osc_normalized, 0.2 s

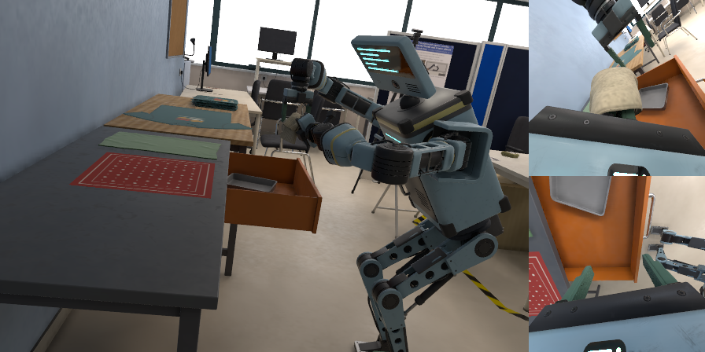R 526 -189 373, -1 1 -100, -97 -23 1, 87. L 537 -19 382, 33 -95 0, -57 -19 -80, 5. Base. Camera 762 1537 618, -8 -96 -27, -99 5 13

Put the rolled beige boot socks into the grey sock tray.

[0.156, 0.152, 0.184, 0.004, -0.008, 0.049, -0.69, 0.000, 0.000, 0.000, 0.000, 0.000, 0.000, 1.00, 0.000, 0.000, 0.000]
